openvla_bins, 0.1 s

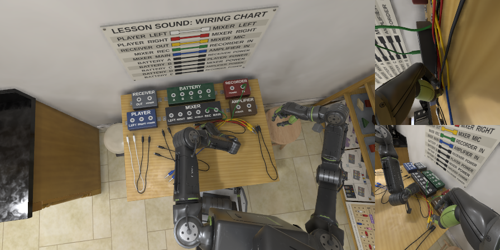R 395 -15 911, -33 47 82, -67 -73 15, 6, tips 15 32 124, 15 62 126, 6 43 74, -10 40 66, -22 39 60. L 66 39 1150, -79 19 59, 10 98 -18, 0, tips 15 -36 124, 17 -50 125, 6 -44 65, -10 -41 59, -21 -41 53. Base. Camera 1965, 0 -21 -98

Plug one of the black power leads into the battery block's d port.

128 128 128 128 128 128 15 128 128 128 128 128 128 128 128 128 128 128 128 128 128 128 128 128 128 128 128 128 0 128 128 128 128 128 128 128 128 128 128 128 128 128 128 128 128 128 128
